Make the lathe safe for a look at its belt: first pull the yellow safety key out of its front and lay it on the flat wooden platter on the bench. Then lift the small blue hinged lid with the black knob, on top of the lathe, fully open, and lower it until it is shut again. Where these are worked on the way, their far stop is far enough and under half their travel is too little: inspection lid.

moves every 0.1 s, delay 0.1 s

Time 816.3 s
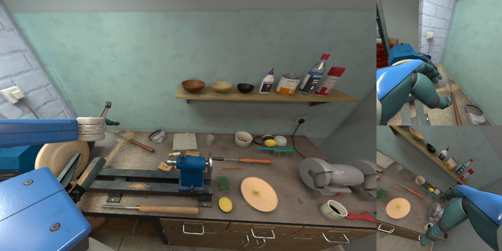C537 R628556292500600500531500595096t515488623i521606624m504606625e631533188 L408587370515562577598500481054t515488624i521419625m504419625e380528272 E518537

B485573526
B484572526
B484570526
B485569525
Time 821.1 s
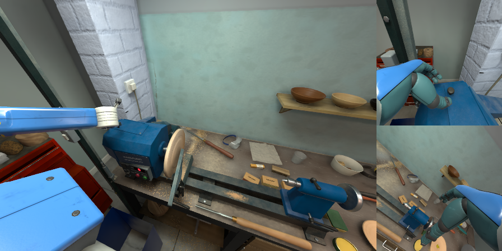C537 R628556292500600500531500595096t515488623i521606624m504606625e628534189 L403596380503574567600500495054t515488624i521419625m504419625e380533286 E518537

hold
Le498507499
hold
Le497510499
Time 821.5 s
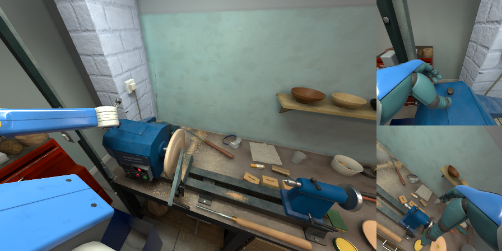C537 R629556292500600500531500595096t515488623i521606624m504606625e628533189 L403596380503574567600500495054t515488624i521419625m504419625e379534286 E518537

hold
Le496512498
Le496515498
Le495518497
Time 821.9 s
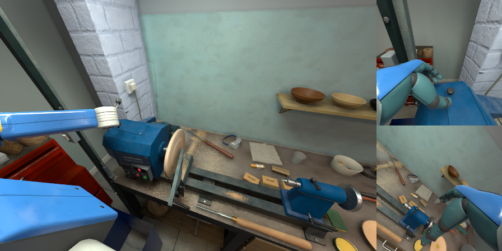C537 R629557292500600500531500595096t515488623i521606624m504606625e628534189 L403597380503575567600500495054t515488624i521419625m504419625e378539285 E518537

Le496521499
Le495528498
Le494533496
Le495540496
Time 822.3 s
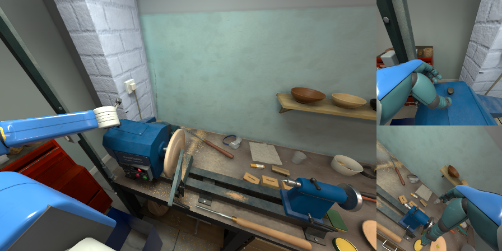C537 R628557292500600500531500595096t515488623i521606624m504606625e628533189 L403596380503575567600500495054t515488624i521419625m504419625e376546284 E518537

Le498548497
Le501553497
Le505553498
R500499499 Le509552499
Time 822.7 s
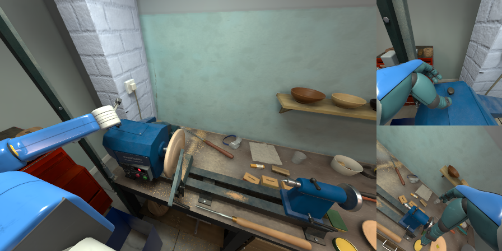C537 R629557292500600500531500595096t515488623i521606624m504606625e628534189 L403597380504575567600500495054t515488624i521419625m504419625e375563283 E518537

Le513552500
Le517551501
Le521550502
L500499499e522542503
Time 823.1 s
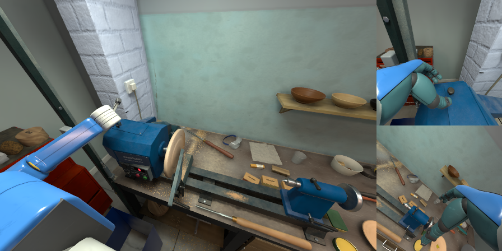C537 R629556292500600500531500595096t515488623i521606624m504606625e628533189 L403596380504574567600500495054t515488624i521419625m504419625e380583282 E518537

Le515525502
hold
hold
hold
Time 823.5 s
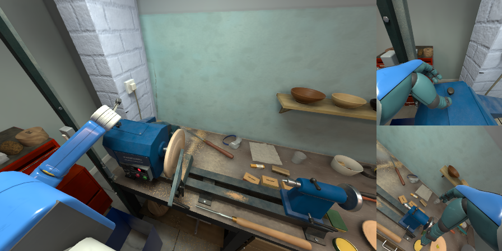C537 R629557292500600500531500595096t515488623i521606624m504606625e628534189 L403597380503574567600500495054t515488624i521419625m504419625e385595283 E518537

L499502499508501502500t500494500i500505500m500505500
L499507501515502505500
L499511504519503506500i500505500m500505500
L500511506520503506500t500496500i500504500m500505500
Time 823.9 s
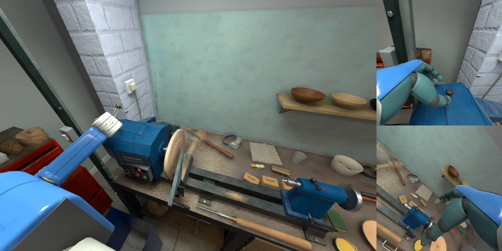C537 R629557292500600500531500595096t515488623i521606624m504606625e628534189 L403598381502566575600505494045t516483624i521423625m504423625e385597279 E518537

L500512507521503506500t500497500i500504500m500505500
L500513508521503507500t499497500i500504500m500505500e503514482
L501512507520503507500t499496500i500504500m500505500
L501510506519503507500i500504500m500505500
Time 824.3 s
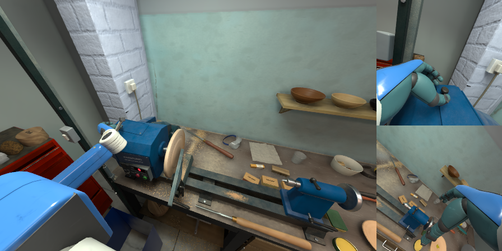C537 R629557292500600500531500595096t515488623i521606624m504606625e628533190 L403602386500543590598516492037t515480624i521428625m504429625e386603271 E518537

L501507503516503505500t500496500i500504500m500505500
L500504502513503504500t500496500i500504500m500505500
Lt500496500i500504500m500505500
L500500500503500501500t499496500i500504500m500505500
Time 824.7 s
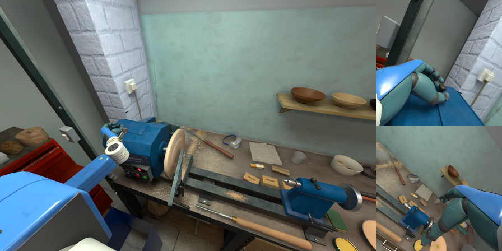C537 R629556292500600500531500595096t515488623i521606624m504606625e628533190 L404604388502524597597524492026t516475624i521433625m504435625e388608267 E518537

Lt499496500i500504500m500505500
Lt499496500i500504500m500505500
Lt500496500i500504500m500506500
Lt500496500i500499500m500506499
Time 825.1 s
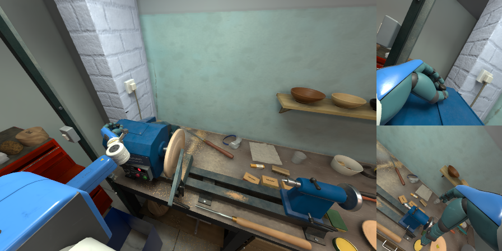C537 R629556292500600500531500595096t515488623i521606624m504606625e628533190 L404604388501522597597524493017t515470624i521437625m504439626e389608267 E518537

Lt500498500m500507499
L500500500t500501500m500507499
Lt500501500m500505499
Lt501493498i500504499m500503498
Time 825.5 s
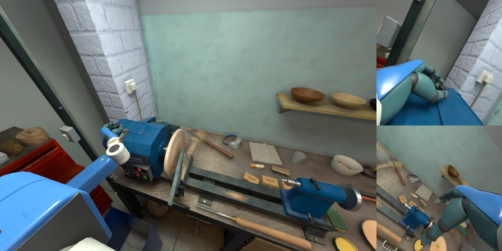C537 R629556292500600500531500595096t515488623i521606624m504606625e628533190 L404604388501522598597525493016t515470625i521435625m504442627e389608267 E518537

Lt501487497i499507499m500505497
Lt502484495i499509497m500506496
Li499507498m500508496
Lt502486496i500507498
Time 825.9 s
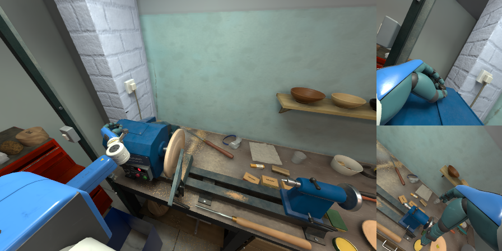C537 R629557292500600500531500595096t515488623i521606624m504606625e628533190 L404604388501522598597525493012t514467624i521439625m504442626e389608267 E518537

hold
L499499499498500500500
L499496500495501501500
L499492501490501503500
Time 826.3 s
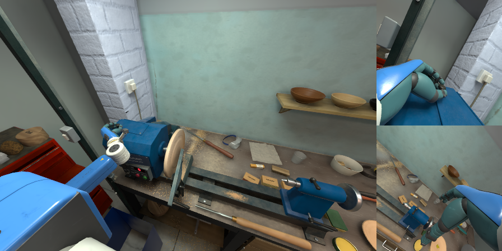C537 R629557292500600500531500595096t515488623i521606624m504606625e628533190 L404604388501523597597525493011t514467624i521439625m504442626e389608267 E518537

L499486502486501505500e487479512
L500482504483501507500e486474518
L501481506481501508500e487472521
L502481507480502509500e491472524
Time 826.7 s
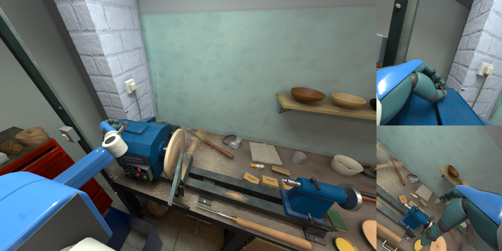C537 R629556292500600500531500595096t515488623i521606624m504606625e628533190 L404600389500542591594530486010t513467624i521440625m503443625e385601271 E518537

L502482509480502508500e493472525
L502483510480502508500e496472527
L503484511480502508500t504486496m501506498
L504485513479502508500
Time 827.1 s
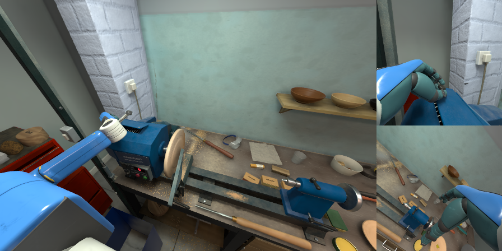C537 R629556292500600500531500595096t515488623i521606624m504606625e628533190 L405595391496564576590536475010t514467624i521440625m503443625e382591280 E518537

L504486514479502507500
L504488515479502507500
L505490516480502507500
L505491516480503507500
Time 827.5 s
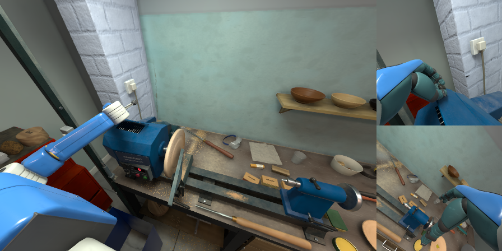C537 R629556292500600500531500595096t515488623i521606624m504606625e628533190 L406591396490582556585536462010t514466624i522440625m504443626e384582292 E518537

L505493517479503506500
L505495517479502506500
L506497518479502506500
L506498518480502506500
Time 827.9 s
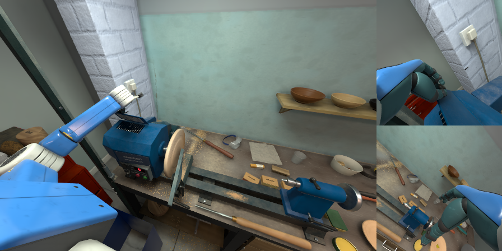C537 R629556292500600500531500595096t515488623i521606624m504606625e628534190 L408589401483593532581531450010t515466624i522440625m504444626e391576304 E518537

L506500519479502505500
L506502518479502505500i499507498
L506504517479502505500
L506505515481502505500
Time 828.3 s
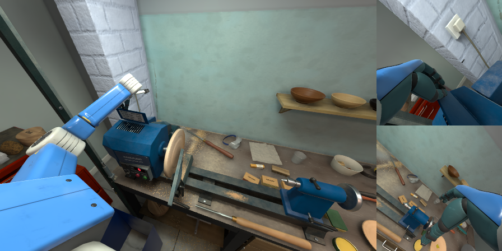C537 R629556292500600500531500595096t515488623i521606624m504606625e628534190 L410588407476597505577522441010t515466624i521440625m504444625e402571316 E518537

L505505512485502504500
L503504508490502503500
L501503504495501501500
hold
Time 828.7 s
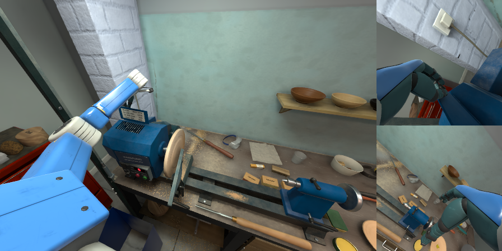C537 R628556292500600500531500595096t515488623i521606624m504606625e627534189 L411589410471595487575514436010t515466624i521440625m504444625e412567324 E518537

hold
hold
L502504503497500500500i499507497m501505499
L502504505495500501500
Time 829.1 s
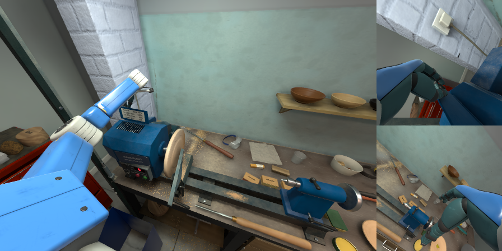C537 R628556292500600500531500595096t515488623i521606624m504606625e628534190 L411589410471595486575514436010t515466624i521440625m504444625e414566325 E518537

L503504505495501501500
hold
Lm500503499
L502504504
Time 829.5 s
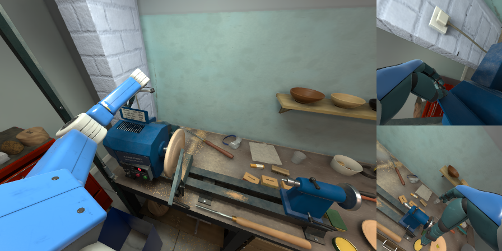C537 R629556292500600500531500595096t515488623i521606624m504606625e628534191 L411589411469593481575511435010t515466624i521440624m504444626e417565328 E518537

hold
Lm501505498
hold
L501503501505500498500
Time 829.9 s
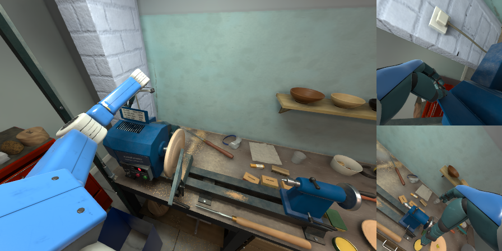C537 R629556292500600500531500595096t515488623i521606624m504606625e628534191 L411589411469593481575511435009t514466624i521440624m503444626e417565328 E518537

L499501496512499496500e476507486
L497499490518499495500
L495498485520498495500
L494499481521498494500
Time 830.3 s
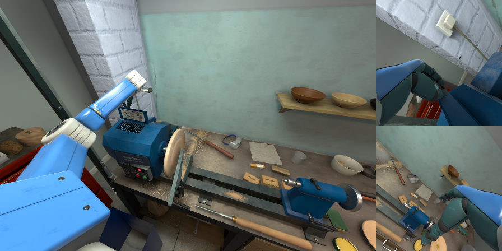C537 R628556292500600500531500595096t515488623i521606624m504606625e627533189 L410589408474597499577520439010t515466624i521439624m504443626e406568319 E518537

L494500481522498494500
L494501481522498494500
L494502482521498493500
L494504483521498493500
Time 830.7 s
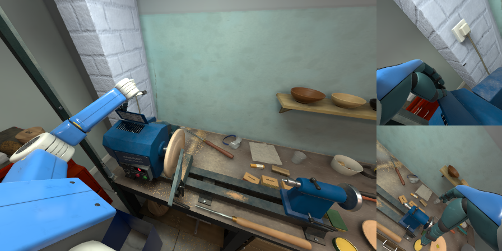C537 R629556292500600500531500595096t515488623i521606624m504606625e628534190 L409588403481595523579529447010t515466624i521439625m504443626e396572311 E518537

L494505483521498493500
L494507483521497493500
L494508484521497493500
L494509485521497492500
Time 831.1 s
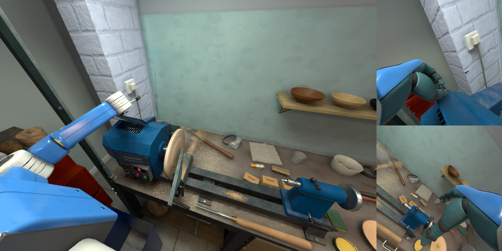C537 R629556292500600500531500595096t515488623i521606624m504606625e628534190 L407590397488587548584535458010t514466624i521439624m504443626e387577299 E518537

L494510486521497492500e488516470
L494511486521497492500
L495512487520498492500
L495513488520498492500
